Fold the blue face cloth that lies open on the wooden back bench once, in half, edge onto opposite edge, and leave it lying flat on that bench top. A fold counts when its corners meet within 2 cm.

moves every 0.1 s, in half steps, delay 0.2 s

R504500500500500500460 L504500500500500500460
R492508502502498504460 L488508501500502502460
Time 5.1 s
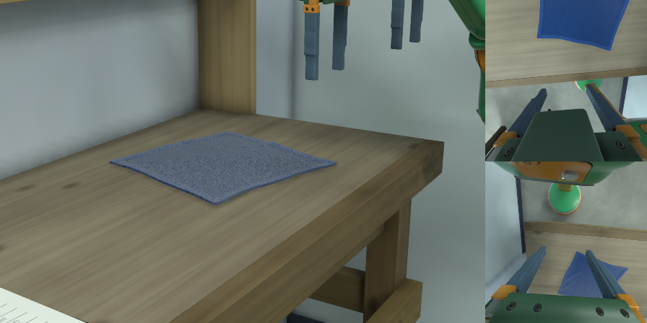C518 R572555582500600500447500415080e612506615 L533558534500600500554500584080e567511499

R470522501504494510460 L466520504502506504460
R450538502507492516481 L444534505504508504478
R434550503509490520500 L428544507506510506500
R428558503511490523500 L420552506506512508500
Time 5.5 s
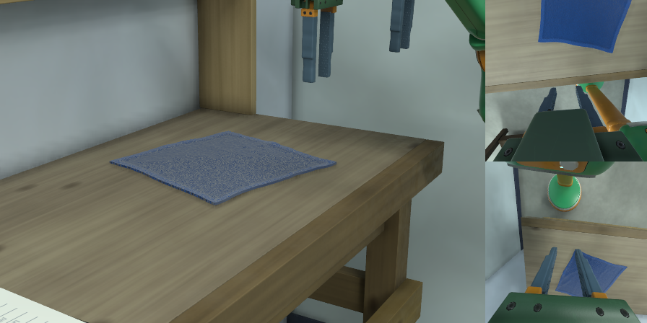C518 R567560582494600502450499414035e610508614 L526562535499600501557500582035e563512501

R430560501511488525500 L420556506506514508500
R434564501511488525500 L422562506506514510500
R436568503511488527500 L426564506506512510500
R438574503511488527500 L432570507506512510500
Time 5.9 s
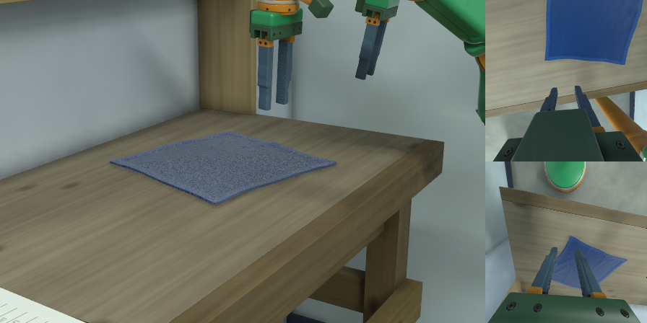C518 R551573583478597509457499410035e604513611 L509574536495600506565499576035e555518507

R444578501511488527500e477528479 L436574505506514510500
R452580502511488525500e477532481 L446578503506514510500
R464580502511488525500e474542491 L458580502506512510500
R478572501509490518500e476546499 L474570501504508508500
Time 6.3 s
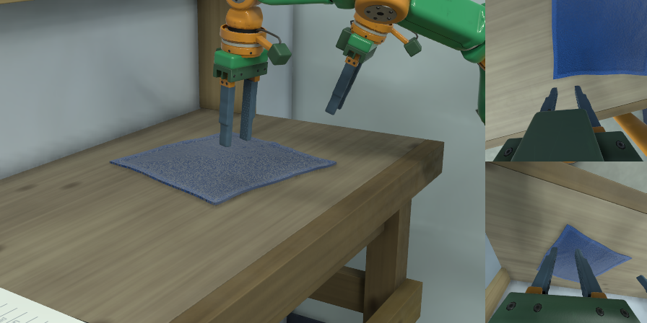C518 R539589583461591514465499406035e599519607 L495590538491599510572499570035e548528513

R492558500504494510500e480544503 L488556501
R500538500e488532505 L496536502
L502514502502500502500
hold
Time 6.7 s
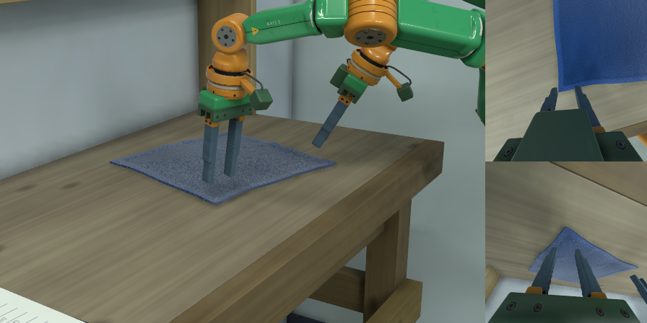C518 R535601583452587515469500405035e595527608 L490602538489599512574500567035e545534515

hold
hold
R502500502
hold
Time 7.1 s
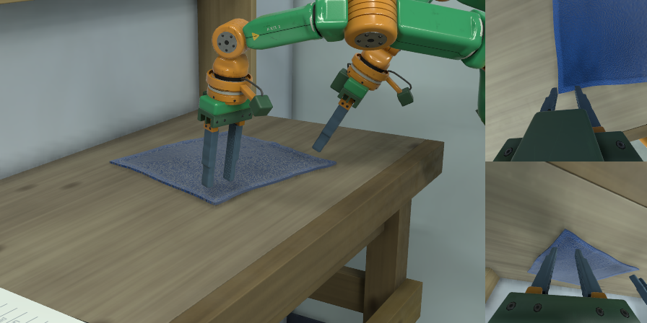C518 R535602582452587515469500405035e595527608 L490602538488598513574500567035e545534514

L508498502
hold
hold
hold
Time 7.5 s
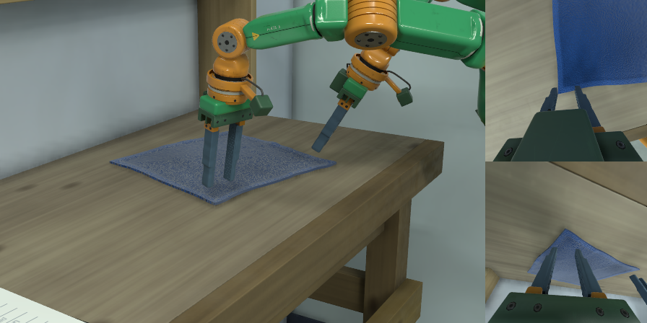C518 R535602583452587515469500405035e595527608 L491602539488598513574500567035e546534514

hold
R502510500 L504508502
R498524498 L502524506
R498532496 L502532506
R500530498 L504530506500502500500
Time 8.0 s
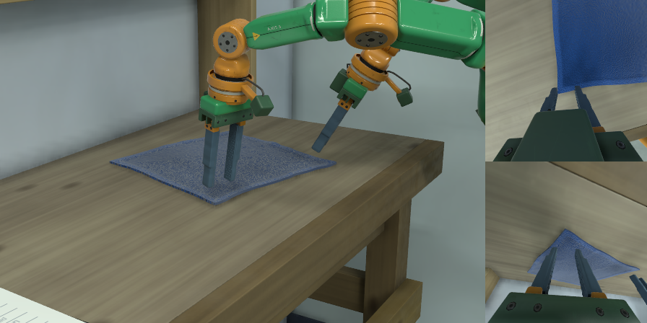C518 R535603582452587515469500405035e595529607 L491604539488598513574500567035e545535514

R502520500 L504520504
R504510500 L504510502
R504506500 L506504502
hold
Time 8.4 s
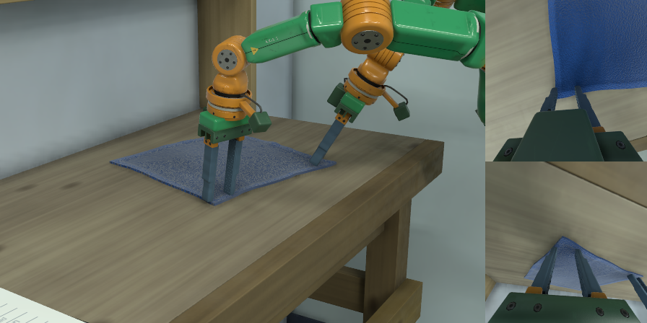C518 R534609582452587515469500405035e594532606 L490609540489599513575500567035e544535518

L504504500
hold
R502504500
hold
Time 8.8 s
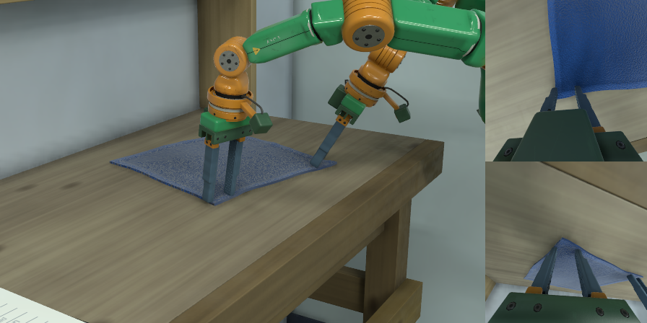C518 R534609582452586515469500405035e593532606 L490609540488598513575500567034e544535518

hold
R502504500500500500495 L504504502498500500495
R500504496 L508504504
R498504492502500498495 L510504506
R498504490 L510504506500500498495
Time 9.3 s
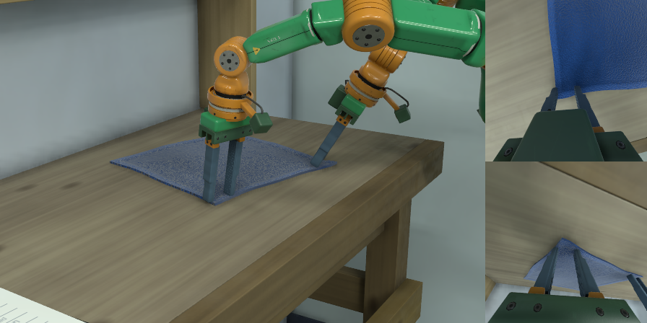C518 R534609582452586515469500405030e593532606 L491609540488598512575501567029e544535519

R498504490500500500495 L512504509
R499504488 L512504509500500500495
R498504490498500500495 L512504509
R500504492 L508504506500500500495
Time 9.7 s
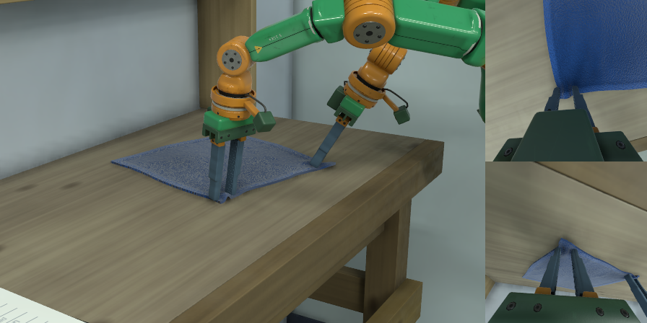C518 R534609579452586516469500405021e593536605 L492609541488599512574501567019e545534518

R500504496500500498495 L506504504
L504504502500500500495
R502504500500500500497
L504504500500500498497
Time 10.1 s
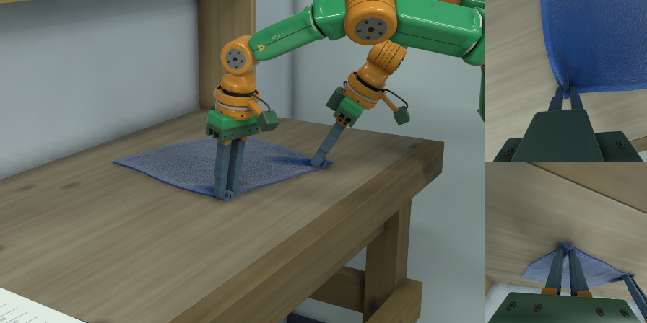C518 R533609578453587516468501405011e592538605 L493609542488598512574501567010e545533518

R502504500500498500497
hold
hold
R506490498494508500500e495524514 L506490498502494500497
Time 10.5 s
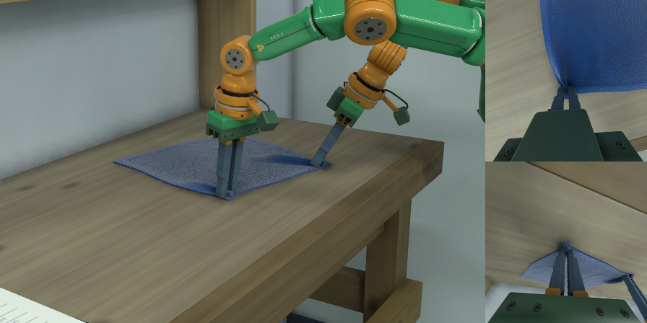C518 R533609578452586516469500405004e592538606 L493609542489599512574500567008e545533518

R508478496490518500500e497522518 L510476496502486498505e507488482
R510474496486526499505e500508508 L514472497502480496505
R512474495482532501500 L516474497502474496500
R514476495482534501500 L516476497502472496500
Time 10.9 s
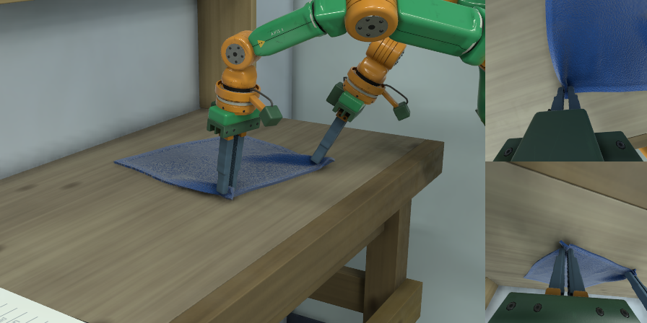C518 R534606578455588516459495409004e592540608 L494606542489599513568498573007e546530515

R514480495482534501500 L514476497502474496500e507492488
R512482495480534501500 L514478497504474496500
R512482495480534499500 L514480495504472496500
R512482495482534499500 L516482495502472498500
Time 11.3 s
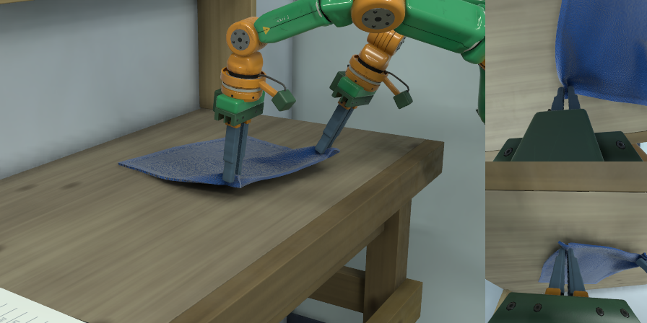C518 R536602576457589515440484421004e592539608 L496602541489599513555496583007e548528514

R514482495482534501500 L516482495502474498500
R514482495482534501500 L518480497504474496500
R516482495482534501500 L518480495504474496500
R516484493482534501500 L518482495502474496500
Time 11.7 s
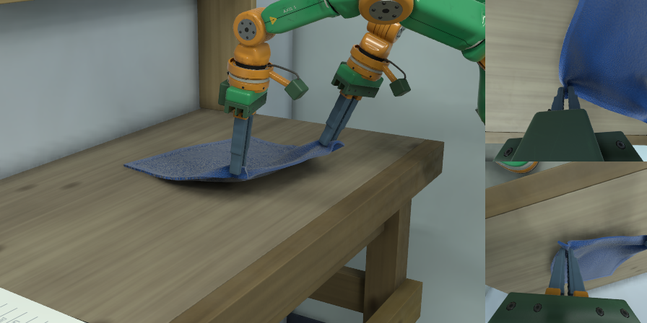C518 R538597575461592512421474444004e593537609 L499597539488598513535492593007e550524510

R516484493482534501500 L518484495502474496500
R516484493480534499500 L518484495502474496500
R516484493480532499500 L518482495504472496505e509496486
R516486491482532501500 L518484493502472496500
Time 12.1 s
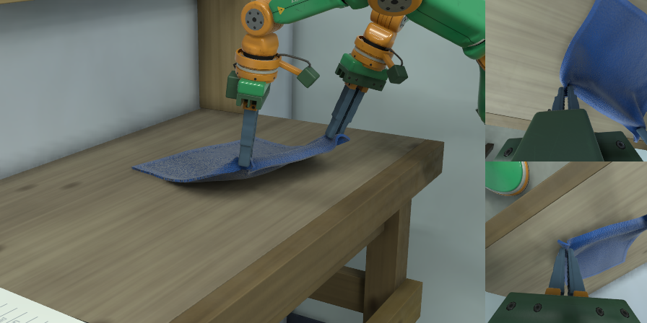C518 R541594573464593508410468469004e593535610 L502594538488598513516489598005e553521508

R518486491482534501500 L520484493502474496500
R518486491482534499500 L520484493502474496500
R518486493482534499500 L520486495504474496500
R518488493482534499500 L520486495504474496500
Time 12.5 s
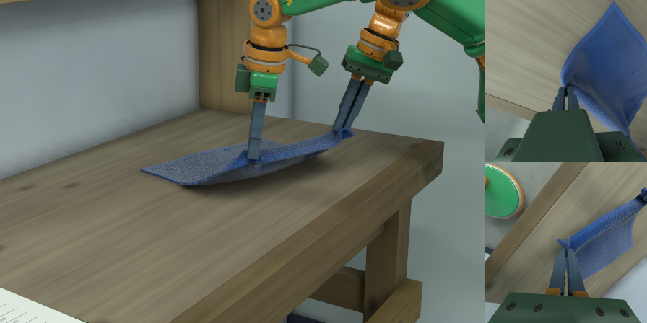C518 R544591571466594504406466496004e594534612 L506591537488599513496487599005e556519505

R518488491482534501500 L520486493502472496500
R518488491482534501500 L522486493502472496500
R518488491480534499500 L522486493502474496500
R518488491480534499500 L522488493502474496500
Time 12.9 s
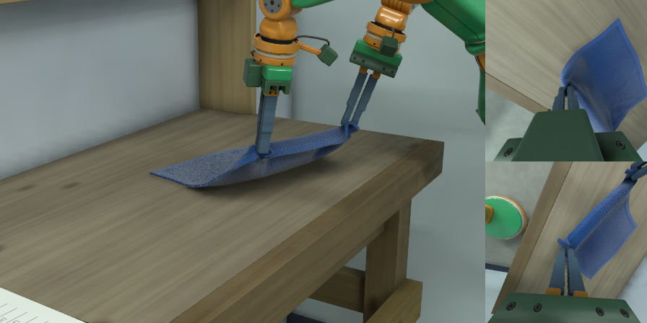C518 R547588569466594500409467523004e594533614 L509588535488598513476485596005e559516502

R518488491482534499500e506490508 L520488493502474496505
R520490491482534499500 L520488493504472496500
R520490491482534501500 L522488493504472496500e515498485
R520490491482534501500 L522488491502474498500e513498485
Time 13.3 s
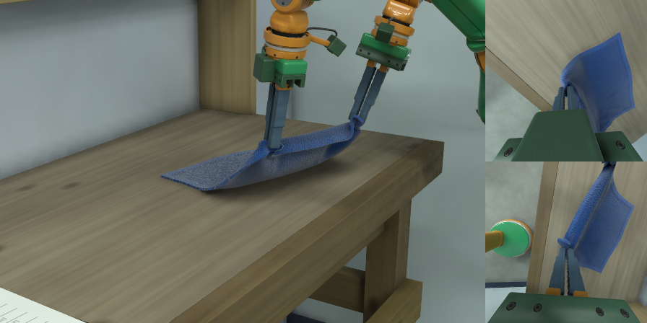C518 R551586567466594495417473549004e595531616 L513585534489598513457483589005e562514500

R520490491482534499500 L522488491502474496500
R521490489482534499500 L522490493502472496500
R518492491482532499500 L520490493502474496500
R512494495488520499500 L514494497502484498500
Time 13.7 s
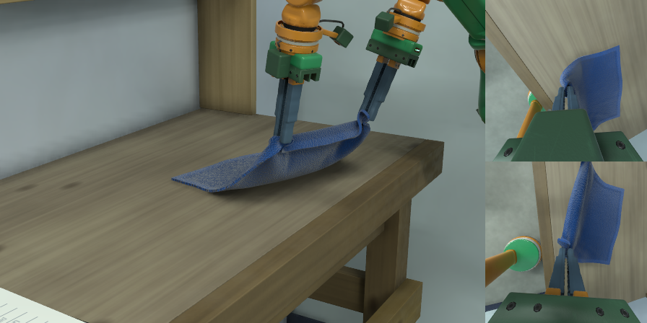C518 R554583565464593491432481571004e596530618 L517583532488598513440483578005e566513497

R506498498
hold
hold
hold
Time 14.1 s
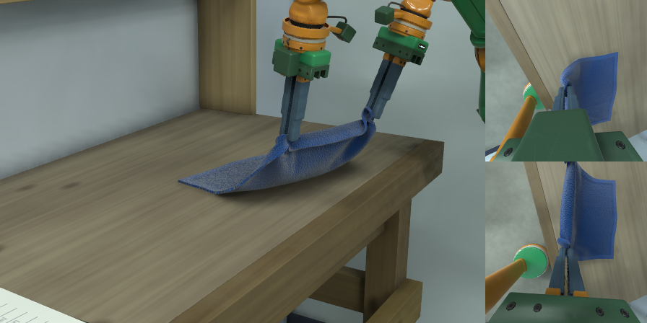C518 R556583564464593490439485578004e596530618 L519583531488598513434483573005e567512497

L504498500
R506498502
R508498502
hold
R504500500
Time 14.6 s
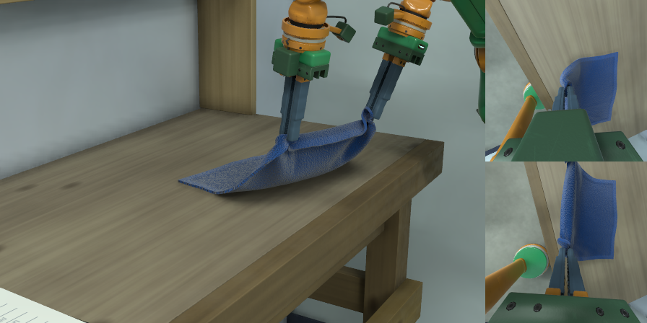C518 R556583564464593490439485577004e597529619 L519583531489598513435483574005e567512497

hold
hold
R481506513496500498500 L479504513496500504500
R459512526494498496500 L457510524494500506500e460512534
R446520539492498496500 L444520535494500508500e454518540
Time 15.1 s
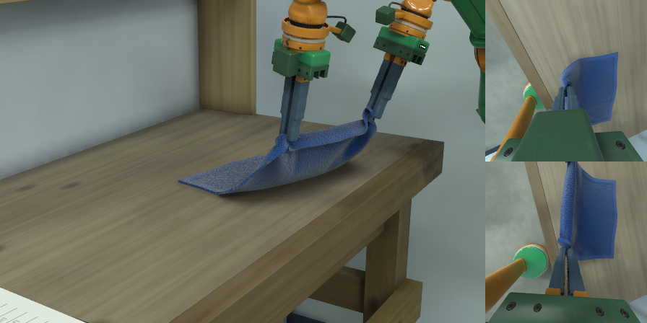C518 R556583564464593490439485577004e596529619 L519583531489598513435483574005e567512497

R448528546492498496500 L444526541493500512500e454524540
R452536546492498494500 L450532544491500512500e456528542
R458540546492498494500 L456538544493500512500e456532544
R462542544492498496500 L460542542493500512500e460536544
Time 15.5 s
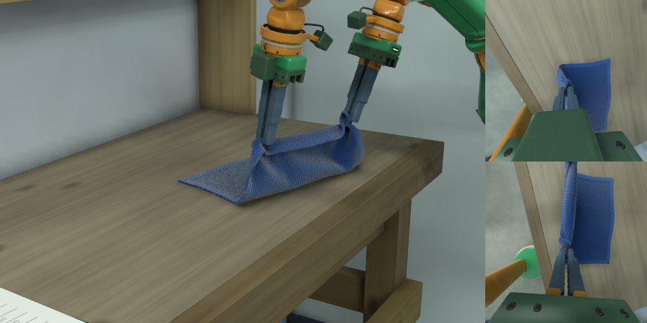C518 R544588572469594483436493577004e596537622 L507587539483598507436484575005e556516508

R466544544494498496500 L464544540493500512500e464538542
R472540537496498498500 L472540537
R479530527 L479532527
R491516516 L489516514
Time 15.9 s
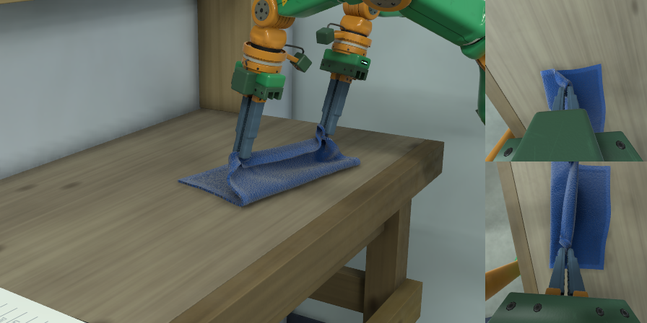C518 R536597581474594478435500576004e595544623 L498596548477597501437484576005e549523517

R500506506 L500504504
hold
hold
hold
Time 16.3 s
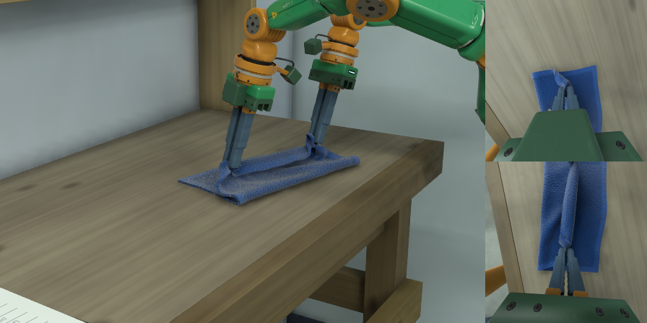C518 R533600584473594478435499576004e595545622 L496600550476597502438483576005e548525519

hold
R502500506 L495500512
R499498512 L489498522
R497498516 L485500527
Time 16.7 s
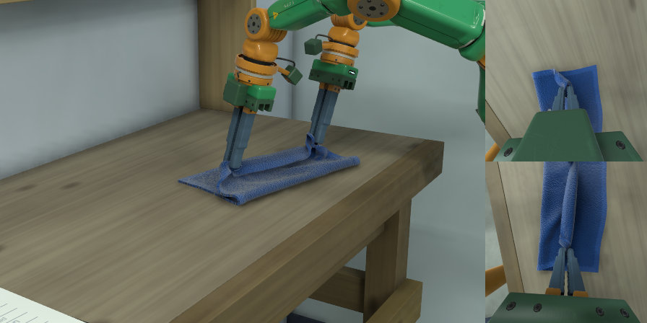C518 R533600584473594478435499576004e595545622 L496600551476597502438483576005e547525520

R497500514 L487500525
R500500508 L493500516
R502498502500500500540 L500498504500500502540
R504498500500500500540 L504498498500500502540
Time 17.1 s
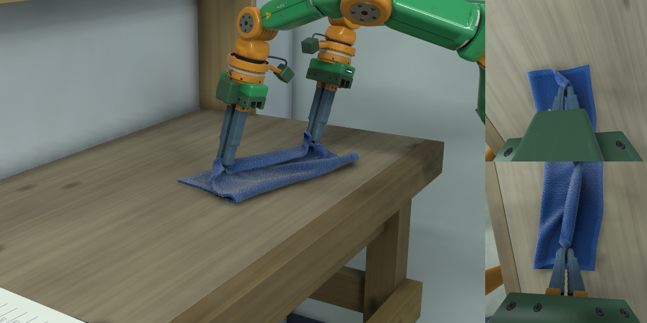C518 R532600587474594478435500576004e595546622 L492600555476597501438484576005e546527525

R504498500500500500531 L504498498500500500532
hold
hold
hold
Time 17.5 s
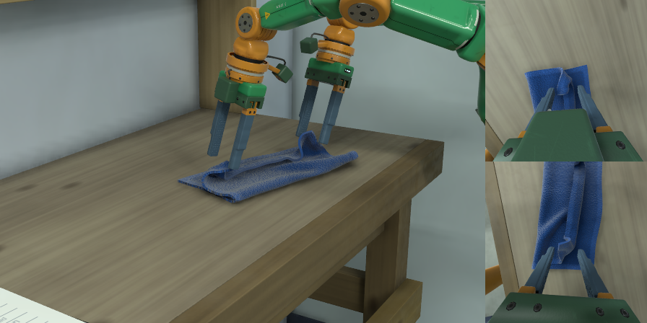C518 R532600587474594478435500576050e595545622 L492599556476597501438484576050e546528526

hold
hold
hold
hold
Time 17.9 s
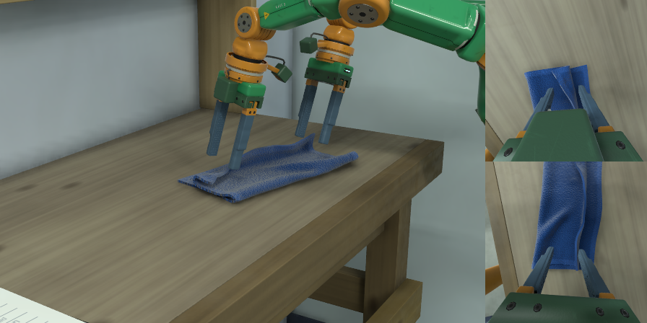C518 R532600587474594478435500576050e595545622 L492600556476597501438484576050e546528526

L504498498
hold
hold
hold
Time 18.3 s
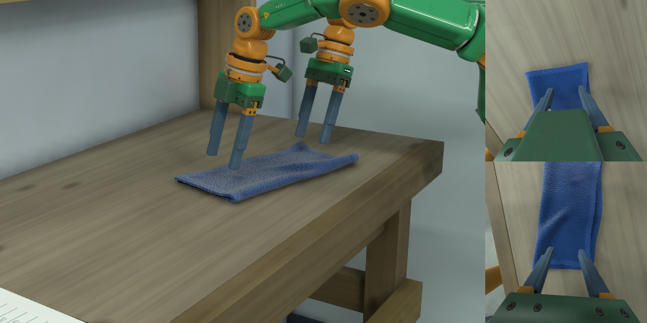C518 R532600587474594478435500576050e595545622 L492599556476597501438484576050e546528525

R512470497 L506470492
R524440491 L509438480
R543422486 L514420461
R559420483 L515418445
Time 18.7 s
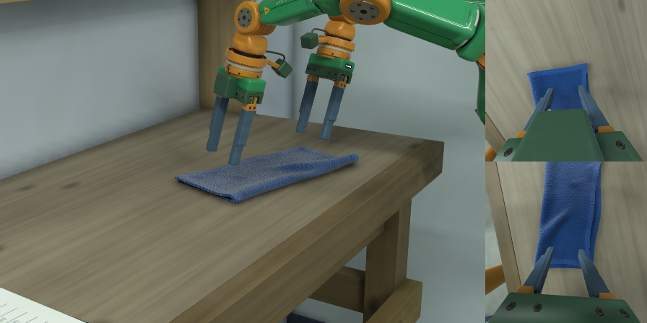C518 R533594586474594478435500576050e595542623 L492593554476597501438483576050e547525523

R571428483 L511428432
R575442486 L507440428
R566458491 L505456436
R550472494 L504470450
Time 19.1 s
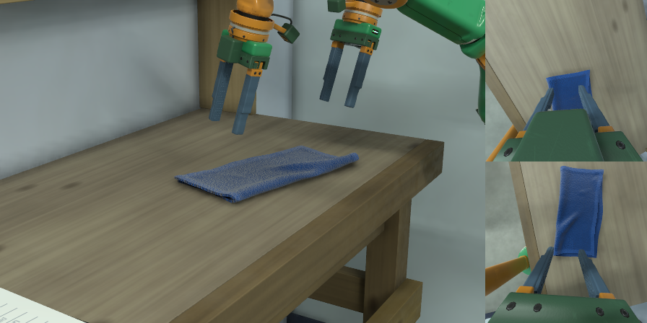C518 R546579583473594478435499576050e600533630 L494578541476597502438483577050e552519513

R530486495 L505484472
R514496499
hold
hold
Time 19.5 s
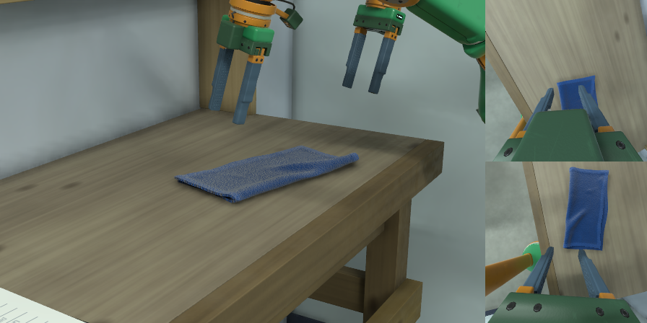C518 R553575582473594478435499576050e603531632 L494574534476597502438483576050e554519509

hold
R504500500
hold
hold
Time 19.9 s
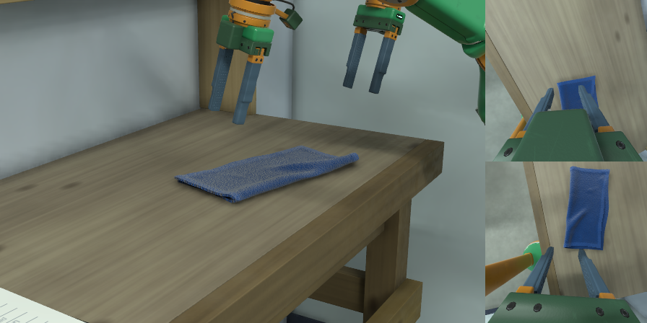C518 R553575582474594478435500576050e603531632 L494574534476597501438484576050e554519509

hold
hold
hold
hold
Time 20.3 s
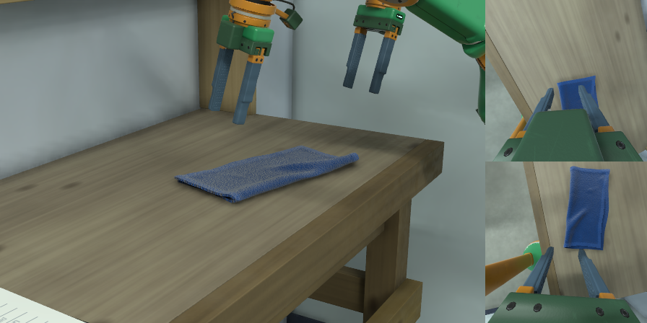C518 R553575582474594478435500576050e603531632 L494574534476597501438484576050e554519509

hold
hold
hold
hold
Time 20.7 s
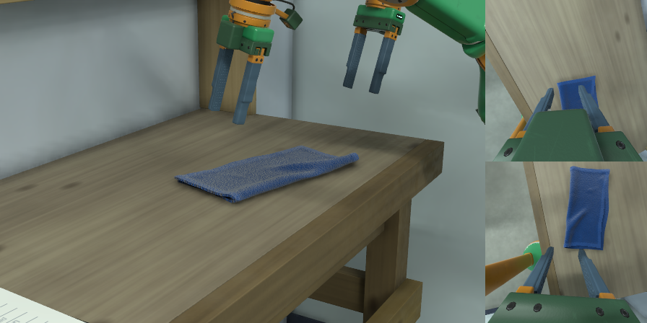C518 R553575582474594478435500576050e603531632 L494574534476597501438484576050e554519509

done
